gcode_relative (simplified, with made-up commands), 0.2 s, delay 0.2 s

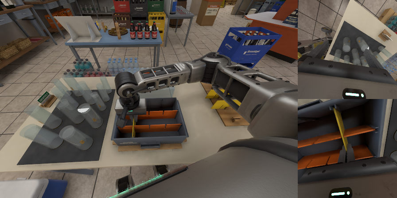R 340 -32 52, 0 0 -100, 28 96 0, 2. L 355 378 257, 0 0 -100, 100 0 0, 110. Base. Head -19 50. Camera 112 -25 458, 60 -20 -77, -32 -95 0

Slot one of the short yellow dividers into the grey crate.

T1 G91 G1 X0.0 Y0.1 Z-0.4 A0.1 B0.1 C0.0 S17.9
